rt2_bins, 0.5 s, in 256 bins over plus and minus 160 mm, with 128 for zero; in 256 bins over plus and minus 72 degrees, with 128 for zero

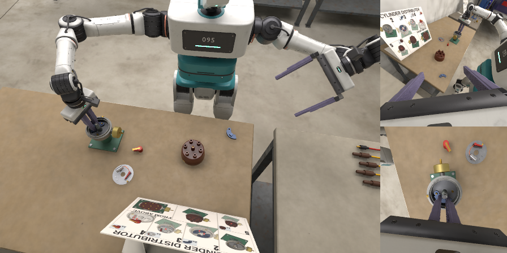R 458 -436 105, 0 0 -100, 94 -33 0, 14. L 384 285 310, 18 -74 -64, -80 -49 34, 128. Camera 883 10 903, -50 -6 -86, -11 99 0

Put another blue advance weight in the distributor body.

0 128 128 130 128 128 128 198 128 128 128 128 128 128 0
